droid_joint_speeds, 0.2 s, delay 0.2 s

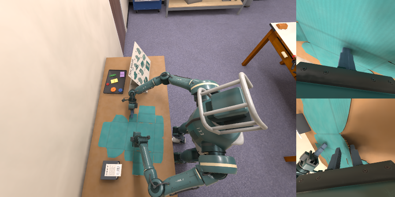R joints 64 35 -82 58 -57 61 4, 559 -149 37, 1 71 -70, 0 -70 -71, 26. L joints 76 25 -106 90 -132 48 -91, 534 41 18, 46 -24 -86, 0 96 -26, 0. Torso joints 465. Base. Camera 359 248 1135, 6 -46 -88, -100 -7 -3

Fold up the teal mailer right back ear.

[-0.03, -0.04, 0.03, -0.07, 0.03, 0.01, -0.07, 1.00, 0.00, 0.00, 0.00, -0.01, 0.01, -0.01, -0.01, 1.00, 0.000, 0.000, 0.000, 0.00]
